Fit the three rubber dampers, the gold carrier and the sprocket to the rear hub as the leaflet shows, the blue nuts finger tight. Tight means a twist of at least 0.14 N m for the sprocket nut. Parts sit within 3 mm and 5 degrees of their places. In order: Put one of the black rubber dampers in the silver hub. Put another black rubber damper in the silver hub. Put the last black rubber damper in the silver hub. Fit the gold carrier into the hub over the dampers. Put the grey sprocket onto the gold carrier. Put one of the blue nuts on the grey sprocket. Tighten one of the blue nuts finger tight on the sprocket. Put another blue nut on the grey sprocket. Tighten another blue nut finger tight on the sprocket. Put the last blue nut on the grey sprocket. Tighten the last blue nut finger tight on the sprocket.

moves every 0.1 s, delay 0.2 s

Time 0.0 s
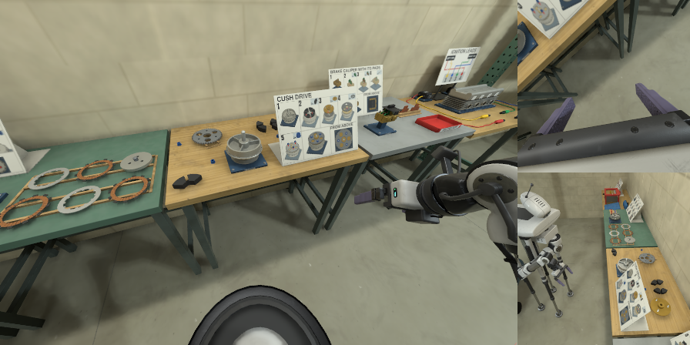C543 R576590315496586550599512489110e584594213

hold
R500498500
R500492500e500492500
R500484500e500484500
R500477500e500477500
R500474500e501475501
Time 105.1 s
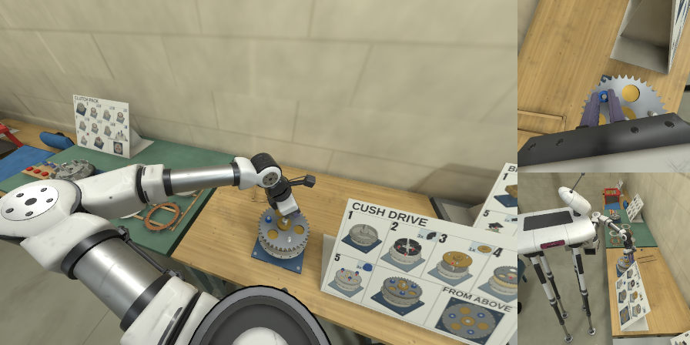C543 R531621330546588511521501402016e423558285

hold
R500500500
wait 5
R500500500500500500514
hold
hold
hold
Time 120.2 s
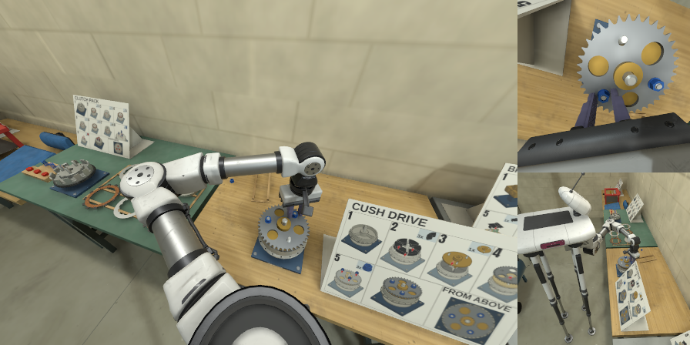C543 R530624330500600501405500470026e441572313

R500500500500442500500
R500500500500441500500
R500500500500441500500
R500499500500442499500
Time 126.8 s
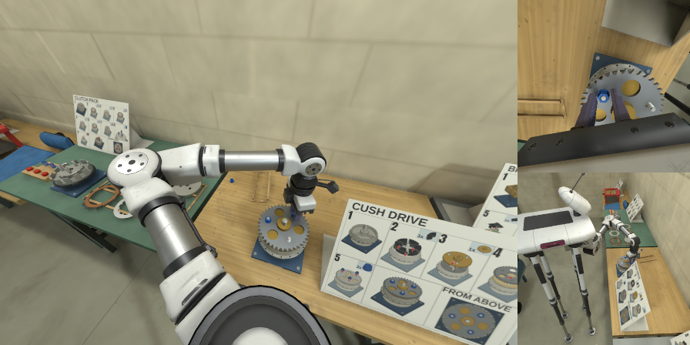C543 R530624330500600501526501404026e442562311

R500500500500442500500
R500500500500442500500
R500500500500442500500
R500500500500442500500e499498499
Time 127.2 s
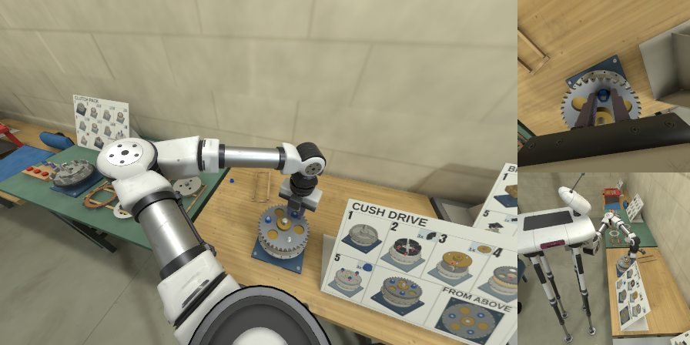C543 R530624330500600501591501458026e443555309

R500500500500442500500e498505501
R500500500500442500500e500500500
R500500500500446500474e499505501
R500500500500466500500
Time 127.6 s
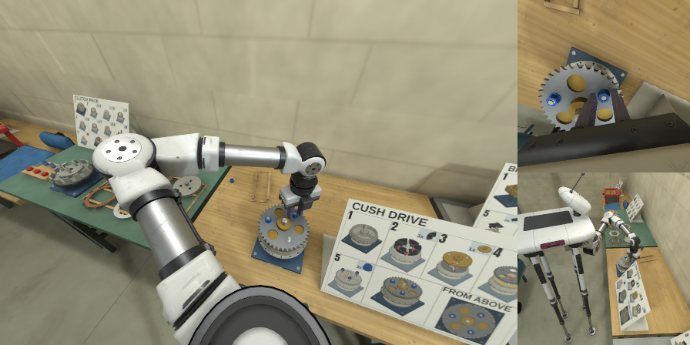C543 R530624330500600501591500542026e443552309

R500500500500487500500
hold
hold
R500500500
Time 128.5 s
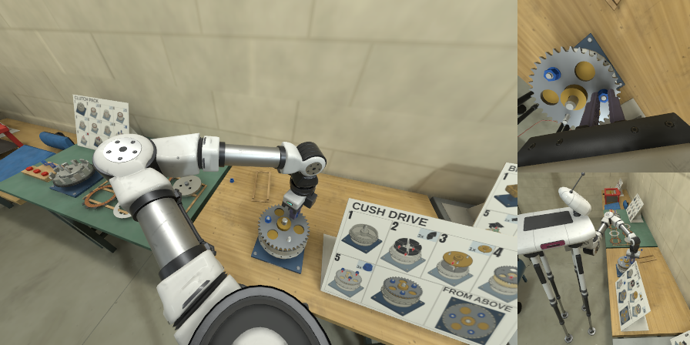C543 R530624330500600501569499573016e443552309

R500500500500558500500
R500500500500558500500
R500500500500558500500
R500500500500558500500e498517503
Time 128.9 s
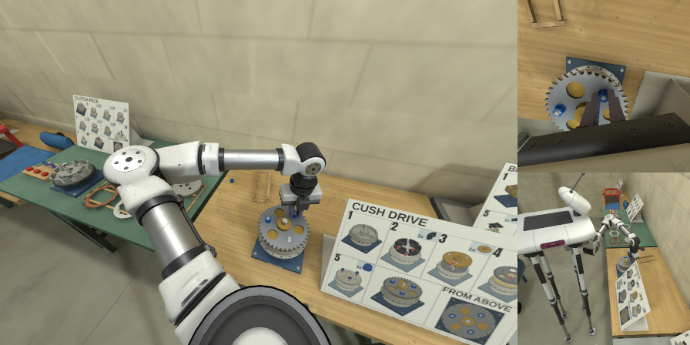C543 R530624330500600501600500496016e442560311

R500500500500558500500
R500500500500558500500
R500500500500558500500
R500500500500558500500
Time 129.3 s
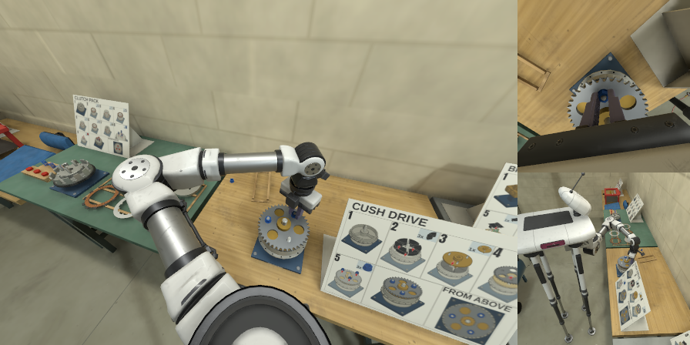C543 R530624330500600501561501421016e441566312

R500500500500558500500
R500500500500559500500
R500501500500559500500
R500501500500558500500e501512502
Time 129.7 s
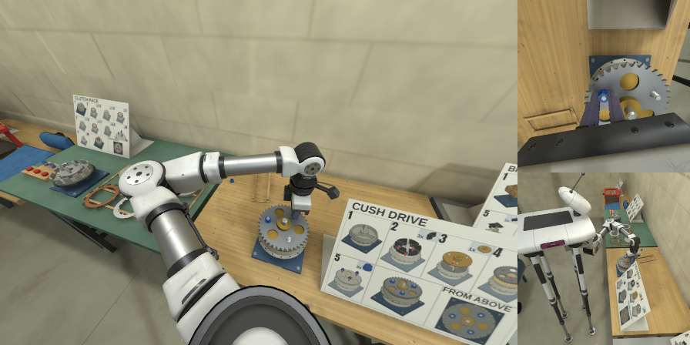C543 R530624330500600501479501402016e441571313

R500501500500558500500
R500501500500558500500
R500501499500558500500
R500501499500558500500
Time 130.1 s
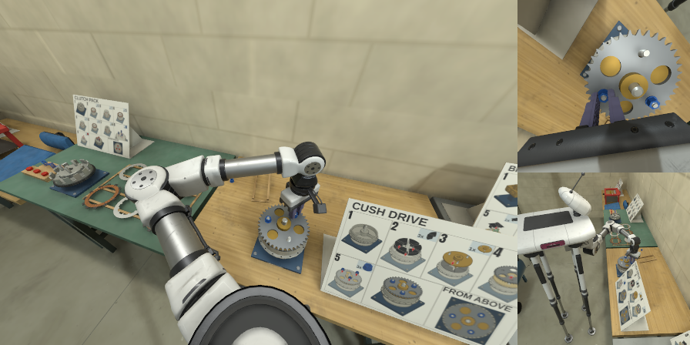C543 R530624330500600501411500454016e442575313

R500501500500558500500
R500501500500558500500e499493499
R500501500500558500500
R500501500500558500500
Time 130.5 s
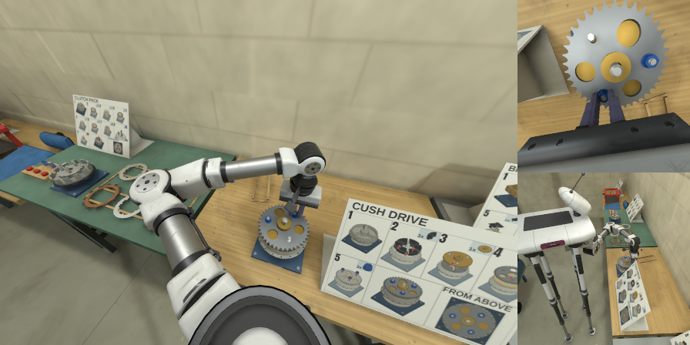C543 R530624330500600501407499538016e442578314

R500501500500555500510
R500500500500534500500
R500500500500512500500
hold
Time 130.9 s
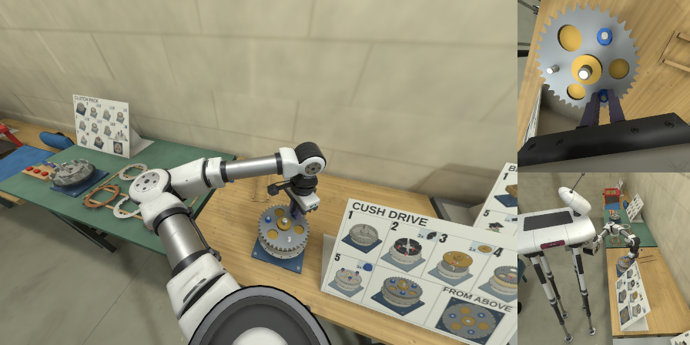C543 R530624330500600501464499593016e442578314

hold
hold
R500500500500496500500
R500500500500476500500
R500500500500454500500
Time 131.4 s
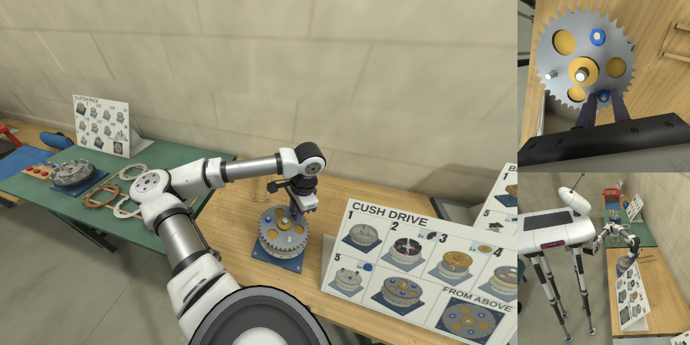C543 R530624330500600501468499595026e442578314

R500500500500444500500
R500500500500442500500
R500500500500442500500
R500500500500442500500
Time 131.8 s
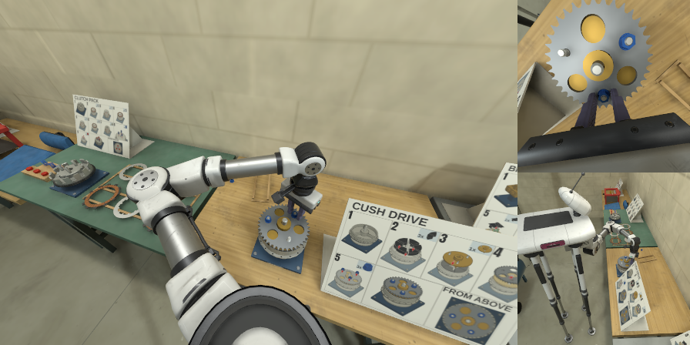C543 R530624330500600501422499562026e442575314

R500500500500442499500
R500500500500442500500
R500500500500442500500e500492499
R500500500500442500500
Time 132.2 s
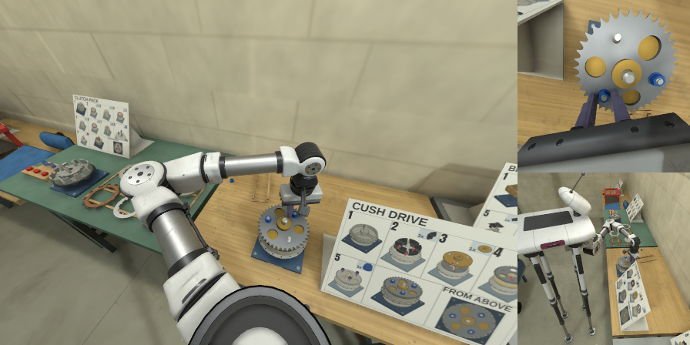C543 R530624330500600501402500480026e441571313

R500500500500442500500
R500500500500442500500
R500500500500442500500
R500500500500442499500
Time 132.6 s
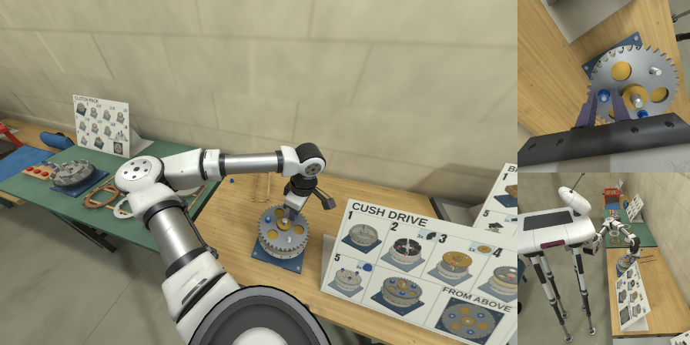C543 R530624330500600501452501412026e442566312

R500499500500441499500
R500500500500441500500
R500500500500442500500
R500500500500442500500e502487497
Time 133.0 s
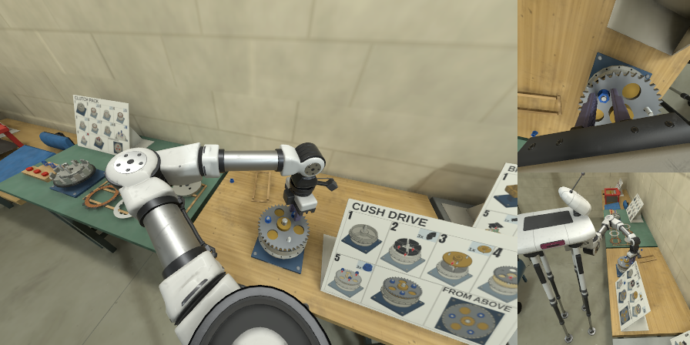C543 R530624330500600501537501407026e442560311

R499500500500442500500
R500500500500442500500
R500500500500442500500e500497499
R500499500500442500500e499504501
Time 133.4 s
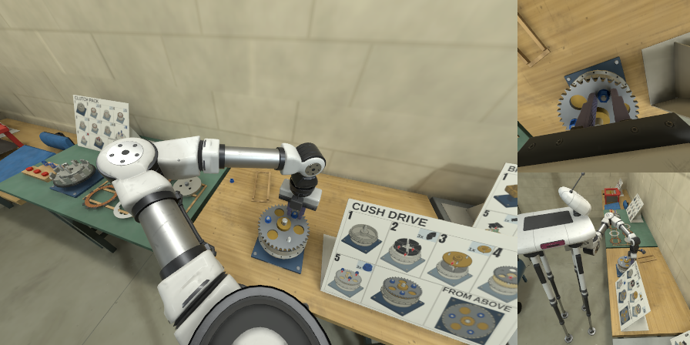C543 R530624330500600501595500469026e443554309

R500500500500442500500
R500500500500446500474e499502500
R501500499500466500500e496511502
R500500500
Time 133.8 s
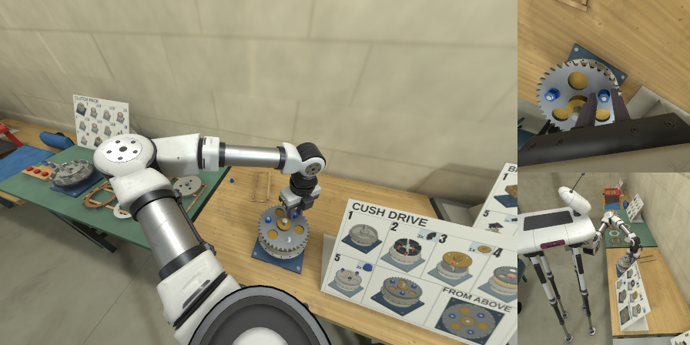C543 R530624330500600501585500552026e443551309

hold
R500500500500500500500
hold
hold
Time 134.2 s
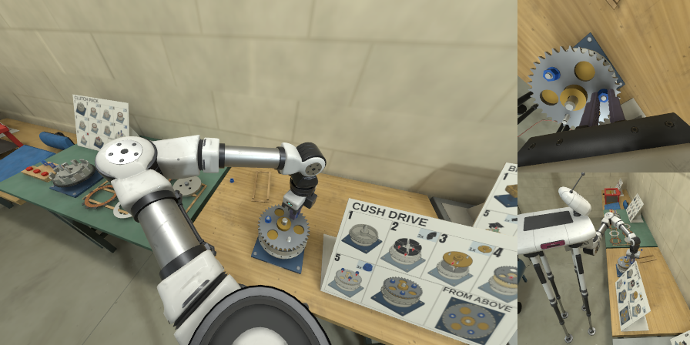C543 R530624330500600501566499575016e443554309

hold
R500500500500523500500
R500500500500545500500
R500500500500553500500
R500500500500554500500
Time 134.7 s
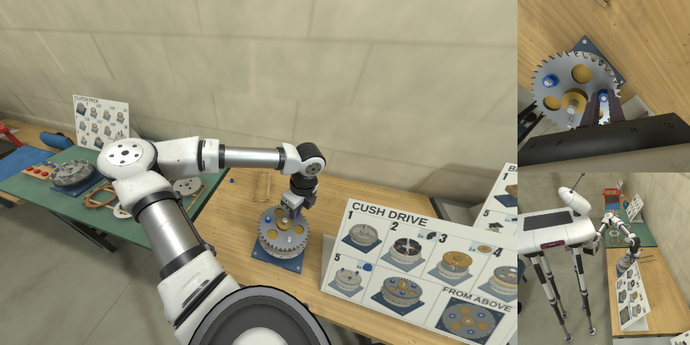C543 R530624330500600501581499558016e442555310

R500500500500554500500
R500500500500554500500e497516503
R500500500500554500500
R500500500500554500500
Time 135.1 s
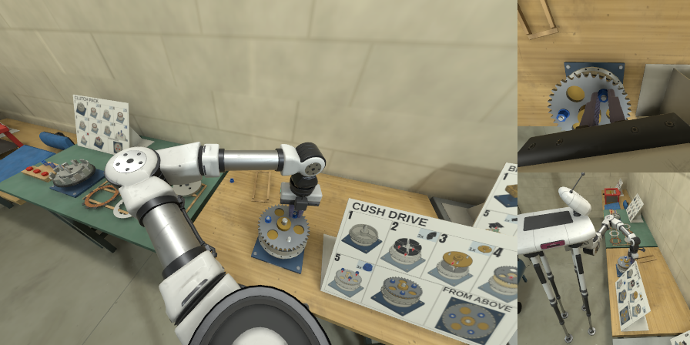C543 R530624330500600501598500482016e442561311

R500500500500554500500
R500500500500554500500
R500500500500554500500
R500500500500554500500
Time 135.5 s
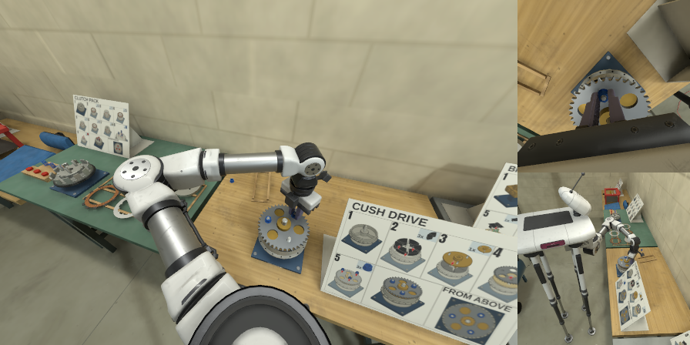C543 R530624330500600501555501416016e441567312

R501500500500554500500
R501500500500554500500e499513502
R500500500500554500500
R500500500500554500500
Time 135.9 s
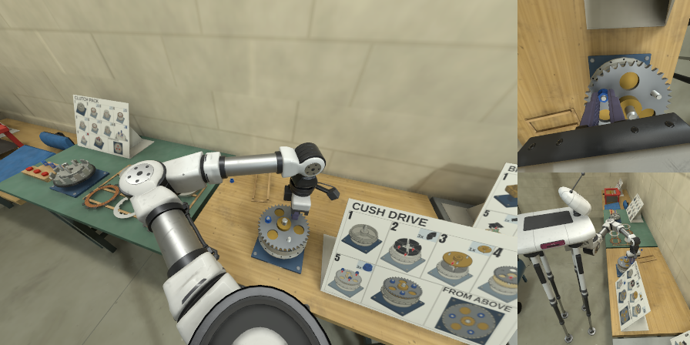C543 R530624330500600501477501403016e441571313

R500500500500554500500
R500501499500554500500
R500501499500554500500
R500501499500553500500
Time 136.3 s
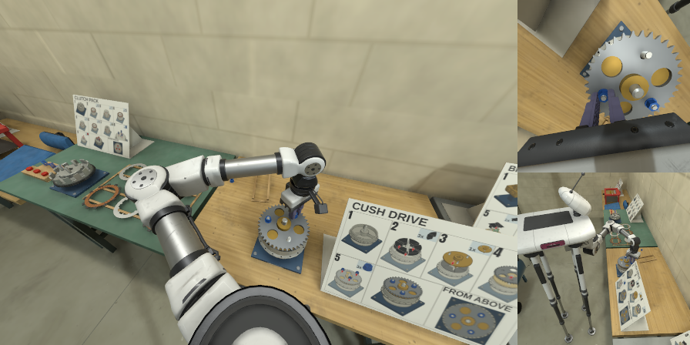C543 R530624330500600501414500450016e442575313

R500501499500548500500
R500501499500542500500
R500501499500533500500
R500500499500524500500e498498499
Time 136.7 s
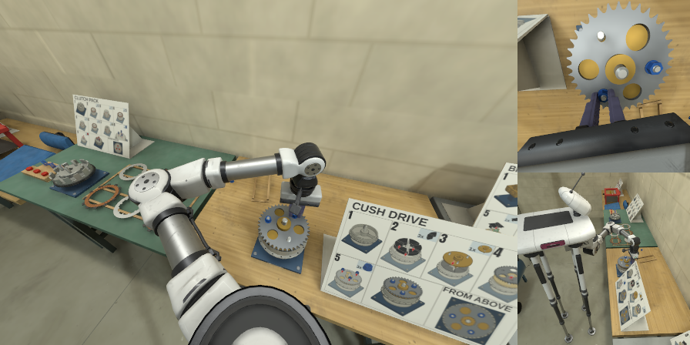C543 R530624330500600501402499522016e442578314

R500500500500513500500
R499500500500505500500
hold
hold
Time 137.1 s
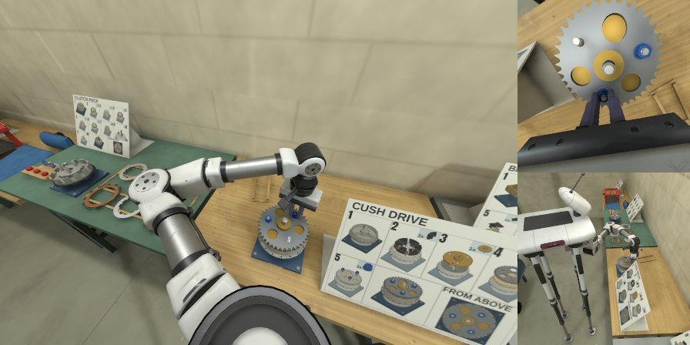C543 R530624330500600501413499549016e442578314

R499500500500501500514
hold
hold
hold
R500498500500499500500
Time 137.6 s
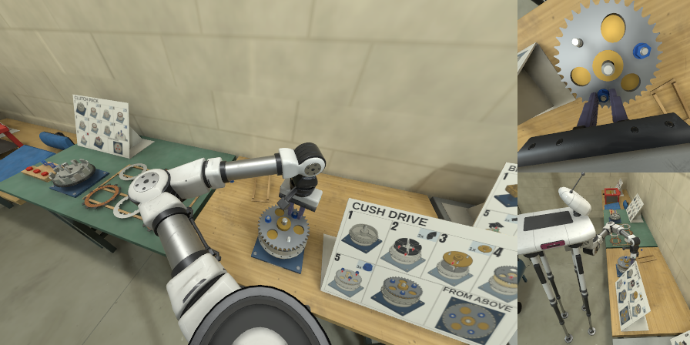C543 R530624330500600501413499550028e442578314

R498487503500497500500
R494476508501493500500
R485472519505482498500
R476475529510472496500
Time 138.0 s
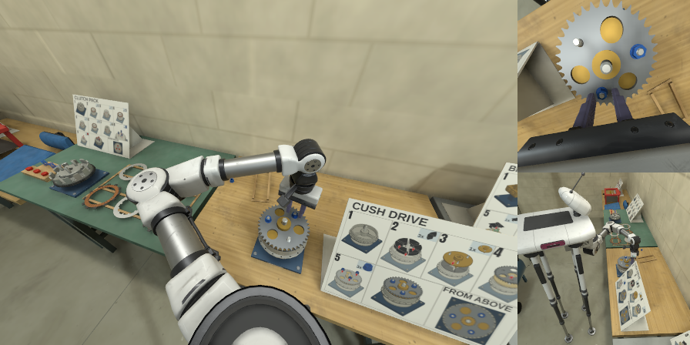C543 R529620331500600502412499547030e442577314

R473483535516469493500
R474491536521470491500
R474496535523471490500
R473498535524471489503
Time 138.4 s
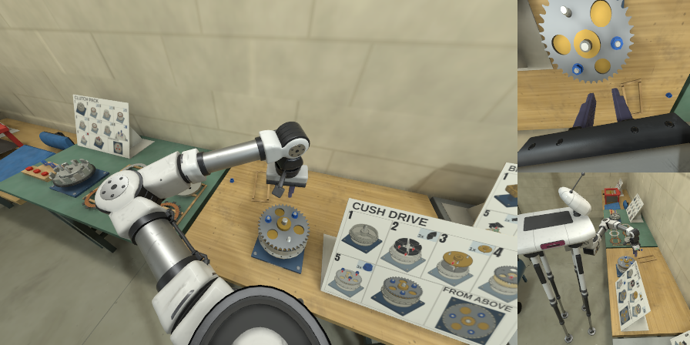C543 R520611343504598521400502509030e434571306

R471501537523470487500e481523474
R467503540520468485500
R462507544514463482500
R459512545506460480500
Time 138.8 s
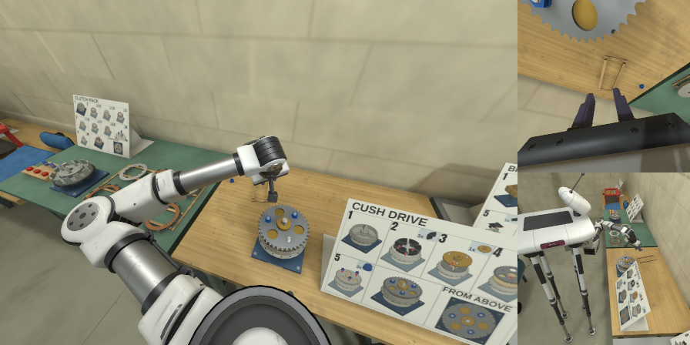C543 R507611359504584554408524469033e424577294

R459516542496461480500e504526504
R463518537487464481500e510520514
R468519530481468483500
R473518525478471486500
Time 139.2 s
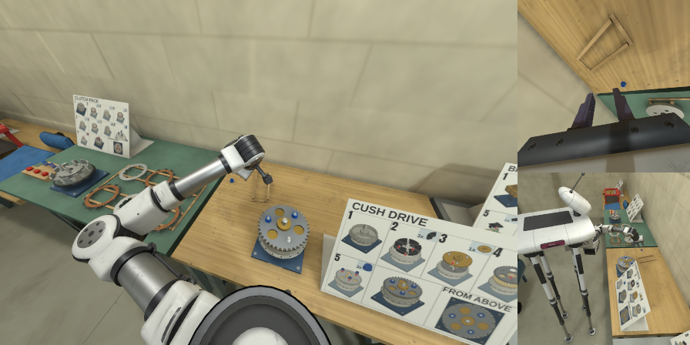C543 R490615378495583556449546427033e423589290

R475517522477472488500
R475518522477471490500
R474521524479469492500
R475523524483470494500
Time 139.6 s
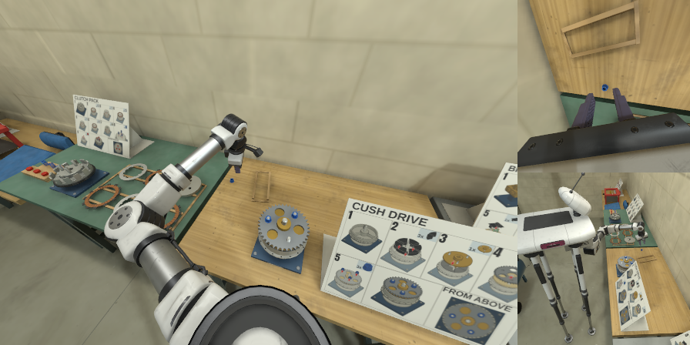C543 R477623389496597523497523403033e430591301

R480522519490477497500
R487519513496485499500
R494512507
R498505502500498501500
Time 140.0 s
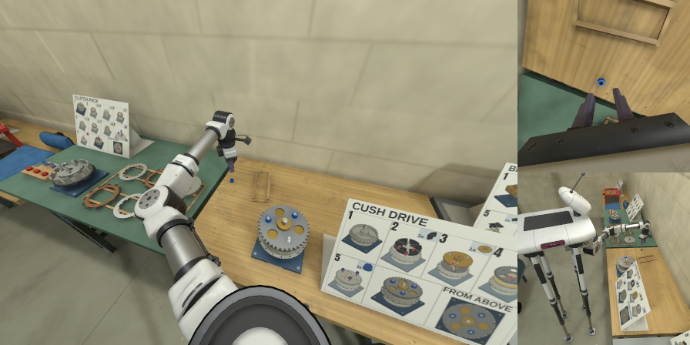C543 R468632398500600501536501407033e440590312

hold
hold
hold
R500505500e500508499
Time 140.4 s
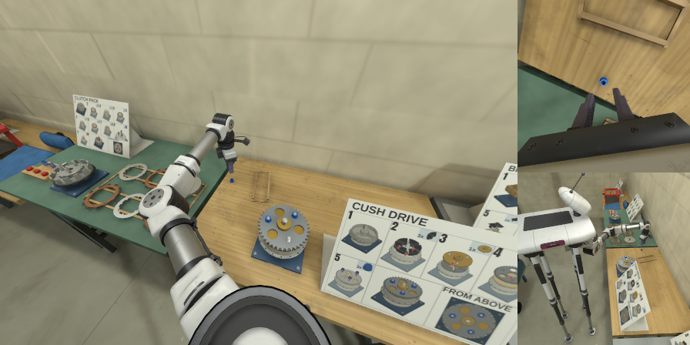C543 R467634399500600500540501408033e442591313

R500513500e500517499
R500521500e500522500
R500523500e500524500
R500521500e500522500
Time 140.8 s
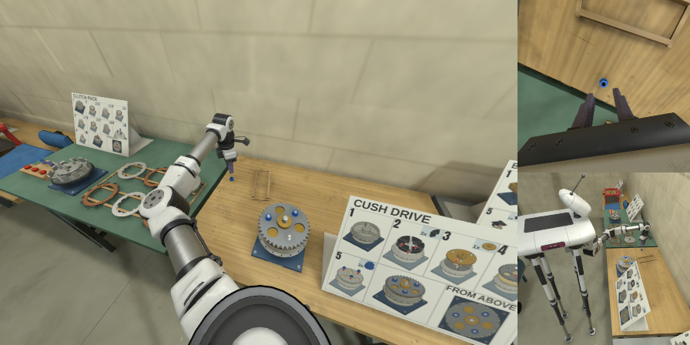C543 R467634399500600501539501408033e442590313

R500516500e500517500
R500508500
hold
hold
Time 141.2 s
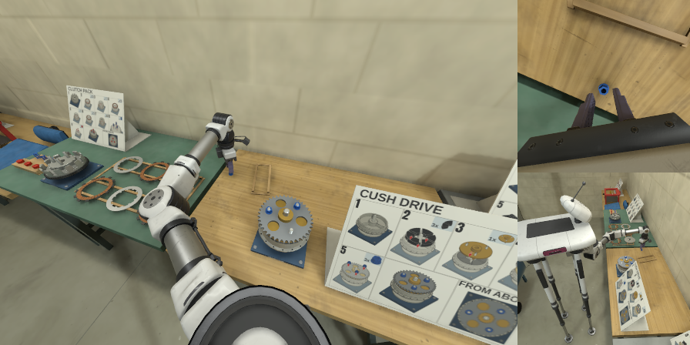C543 R467634399500600501539501408033e442591313

hold
R500509501501502500497
R500515501501503500500
R500515500500502500500
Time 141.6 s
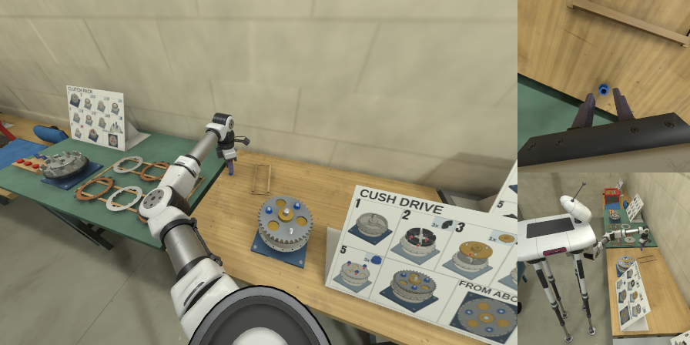C543 R467634399500600501539501408033e442591313

R500512500
R500507500
hold
hold
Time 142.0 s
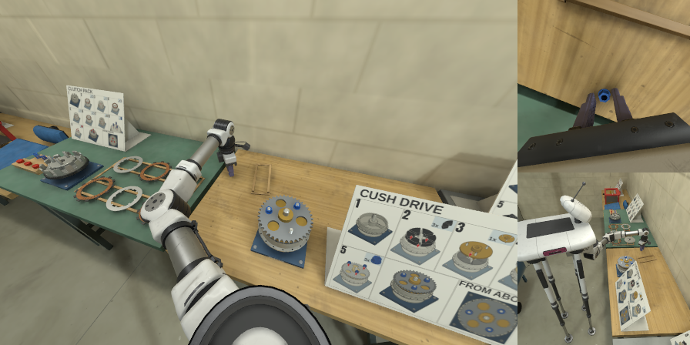C543 R467640399499600501537501407030e442594312

R500500500500501500470
hold
hold
hold
hold
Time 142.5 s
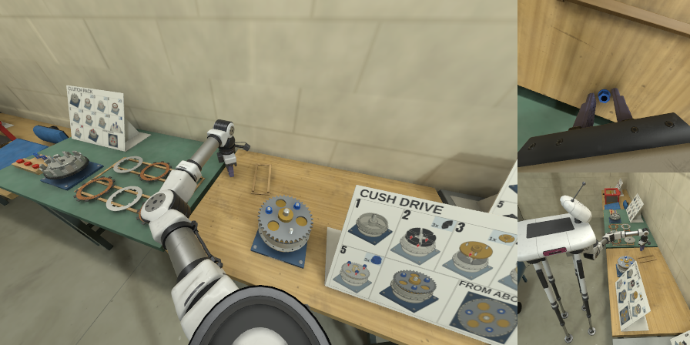C543 R467641399499600501536501407030e442594312

hold
hold
hold
hold
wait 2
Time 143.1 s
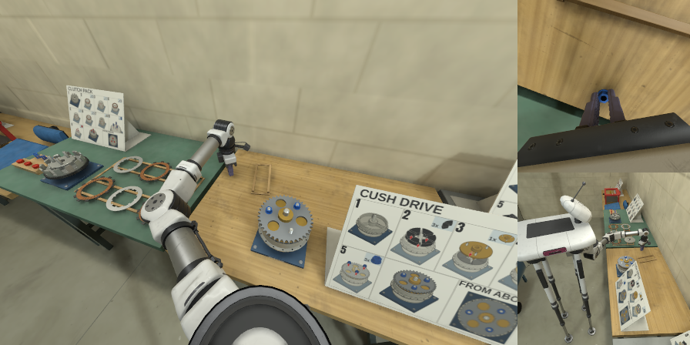C543 R467641399499600501536501407016e442594312

hold
R504488494500495500500
R509476486500489500500
R516469474500481500500e483479487
R523468463500473499500e478467483
R527468455499467499500e478464480
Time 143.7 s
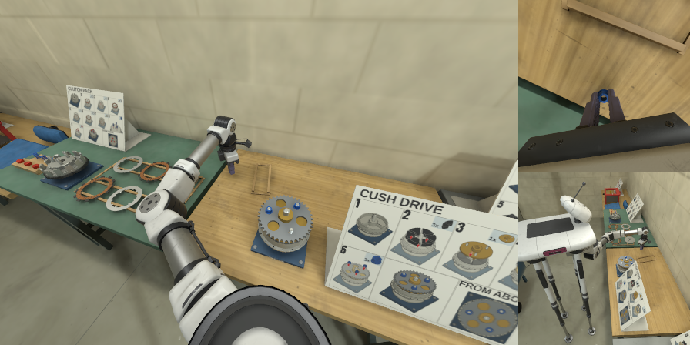C543 R469634395499600502546502411016e440593311

R529470452499465499500
R530473451499464499500e486466482
R531474451499464499500
R531474449499463499500
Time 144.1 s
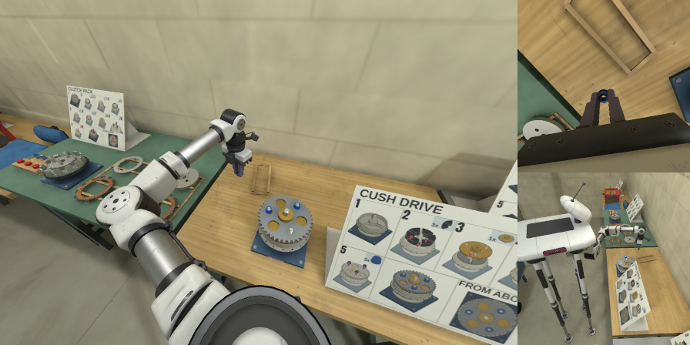C543 R481621376499600502582502443016e431580303

R532475449499463499500
R531476450499463500500
R532477449499462500500
R533478449499462499500
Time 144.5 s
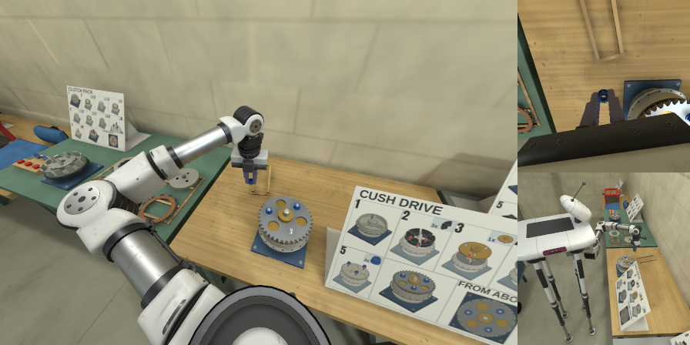C543 R495611354499600502600501495016e427569296

R532480449499462499500
R532481448499462499500e507472496
R533483448499462499500e510472498
R531487451499464499500e512470498
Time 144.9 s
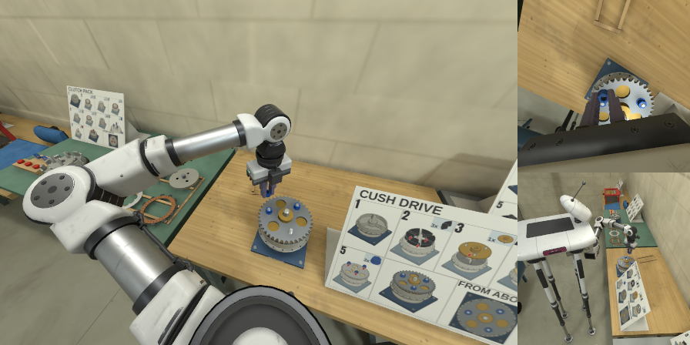C543 R509602332499600502587500549016e428557293

R528493456499468499500e513478503
R520505469499477499500e509496510
R512516483499487499500e505505510
R506522493499494499500e502507507
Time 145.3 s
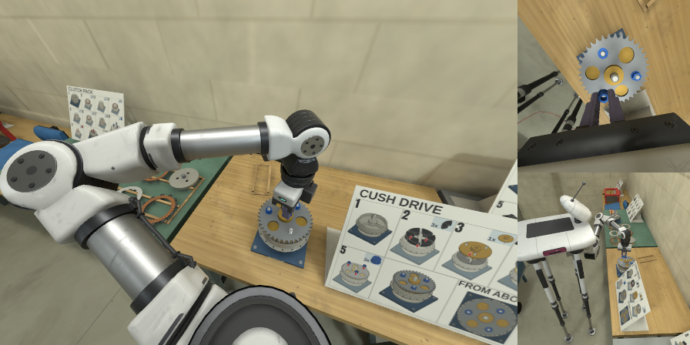C543 R521598312499600502553499585016e432545293

R502522497
R501513499
R500504500
hold
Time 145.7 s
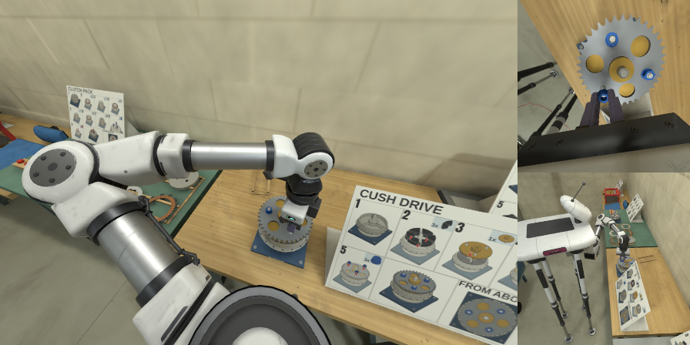C543 R523607309500600500546500589016e433547296

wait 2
R500502500
R499505499500500501500
R499506499
R500505500
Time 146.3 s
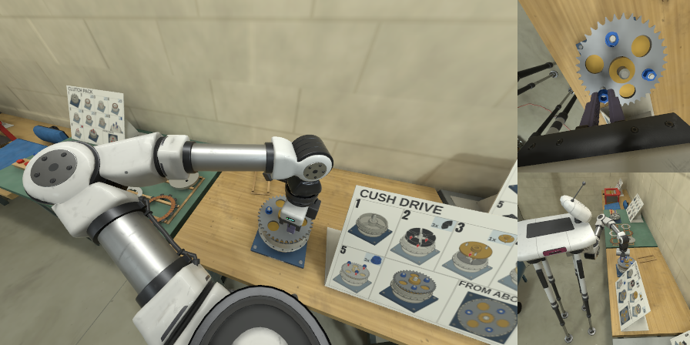C543 R523607309500600501546499589016e433548296

R500505500
R500505500
R500505500
R500505500
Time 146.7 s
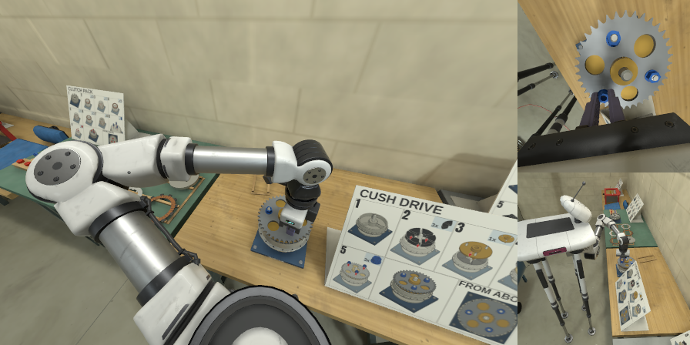C543 R523610308499600501546500589016e434548296

R500503500
R500500500
hold
hold
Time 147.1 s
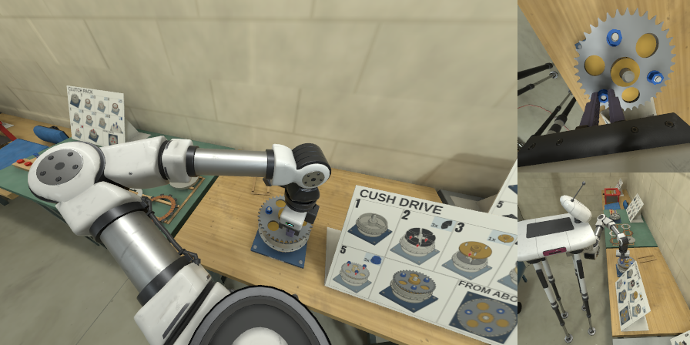C543 R523611309499600501546500589016e434548297

hold
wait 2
R500500500500524500500
R500500500500548500500
R500500500500557500500
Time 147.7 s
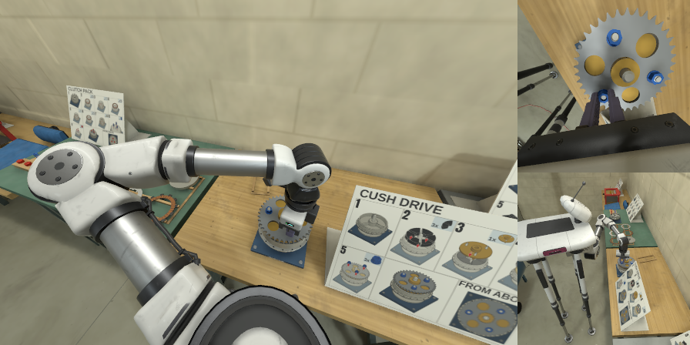C543 R523611308499600501546500589016e433548296

R500500500500558500500e500532514
R500500500500558500500
R500500500500558500500
R500500500499558500500e502512505
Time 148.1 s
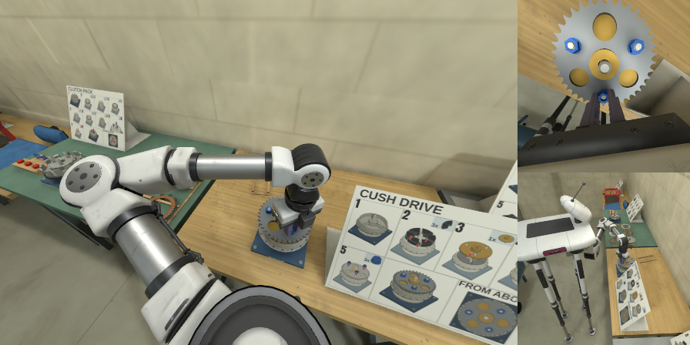C543 R523611308499600501595500531016e433560302

R500500500499558500500e501502501
R500501500500558500500e500498499
R500500500500558500500e502502501
R501500500499558501500e501500502
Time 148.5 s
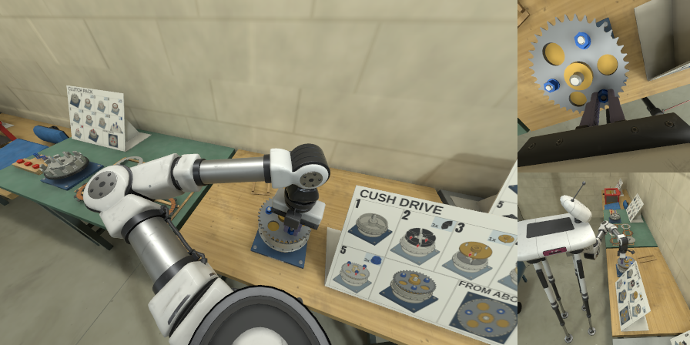C543 R523611308499600501585501447016e434566304

R501500500500559501500e501497501
R500500500500559500500e500500500
R500500500499558500500e500500500
R500500500500558500500e501503501
